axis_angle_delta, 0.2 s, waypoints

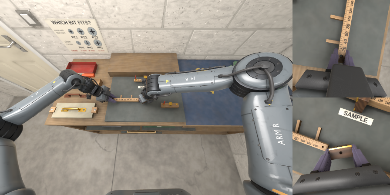R 510 3 72, 30 16 -94, 47 -88 0, 57. L 511 220 52, -1 -47 -89, -100 2 0, 19. Base. Head -1 65. Camera 221 -1 685, 43 -1 -90, -2 -100 0

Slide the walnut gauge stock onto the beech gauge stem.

right position: -1.9 -0.2 0.0; rotation: 0.00 0.00 1.00 12.7; gripper: 4.6
left position: -2.3 -0.2 0.0; rotation: -0.87 0.41 -0.28 0.2; gripper: 0.8
base: 0.0 0.0 0.0
